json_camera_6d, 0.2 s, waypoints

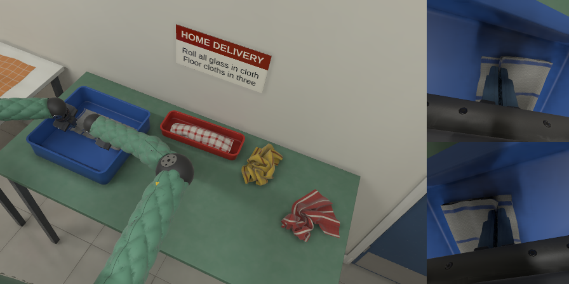R -428 9 1571, 20 37 91, -41 87 -27, 2. L -650 -81 1619, -4 27 96, 41 -88 26, 2. Camera 2140, 8 -62 -78
{"right": {"position": [-0.428, 0.009, 1.571], "rotation": [0.892, 0.315, -0.323, -0.406, 0.873, -0.270], "gripper": 0.002}, "left": {"position": [-0.650, -0.081, 1.619], "rotation": [-0.913, -0.400, 0.077, 0.405, -0.875, 0.264], "gripper": 0.002}}

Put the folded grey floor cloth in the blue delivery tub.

{"right": {"position": [-0.429, 0.013, 1.569], "rotation": [0.892, 0.311, -0.329, -0.403, 0.876, -0.263], "gripper": 0.002}, "left": {"position": [-0.651, -0.077, 1.618], "rotation": [-0.913, -0.402, 0.072, 0.406, -0.876, 0.260], "gripper": 0.003}}
